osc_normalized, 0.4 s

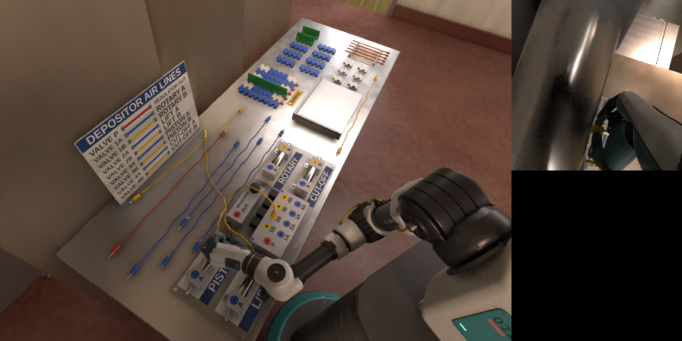R 291 -464 909, -17 -91 -38, 97 -22 10, 1, tips 16 35 106, 19 57 108, 7 45 62, -10 44 56, -22 42 51. Base. Camera 403 -157 1688, -34 -48 -81, -86 50 7

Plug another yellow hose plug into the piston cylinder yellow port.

[-0.003, -0.002, -0.007, 0.000, 0.000, 0.000, 0.83, -0.009, -0.117, 0.051, -0.018, 0.105, 0.040, 0.000, 0.000, 0.000, 0.000, 0.000, 0.000, 0.000, 0.000, 0.000, 0.000, 0.000, 0.000]
